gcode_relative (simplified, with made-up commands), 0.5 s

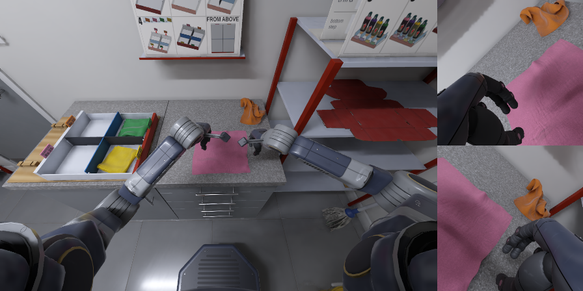R 519 -152 85, 3 1 -100, 100 8 3, 30, tips 15 25 124, 24 69 125, 6 69 125, -10 40 66, -21 39 59. L 524 53 117, 6 -1 -100, -99 13 -6, 28, tips 15 -26 124, 23 -68 125, 6 -68 125, -10 -40 66, -21 -39 60. Base. Head 0 52. Camera 110 0 635, 61 0 -79, 0 -100 0

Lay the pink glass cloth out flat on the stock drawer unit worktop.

T1 G91 G1 X-5.3 Y23.0 Z-41.0 A-0.3 B1.2 C-0.8 S32.0
T1 M100 (thumb) 0.0 -1.2 0.0
T2 G91 G1 X0.0 Y0.0 Z0.0 A0.0 B0.0 C0.0 S27.7
